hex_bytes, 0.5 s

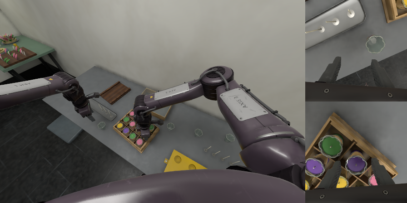R -42 661 265, 0 100 0, 13 0 -99, 58. L -380 601 359, 1 100 0, 45 0 -89, 58. Base. Head -9 52. Camera 1570, 0 79 62, 100 0 0

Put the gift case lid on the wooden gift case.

92A68646E80680697A78480080080080080080079E800800800800800
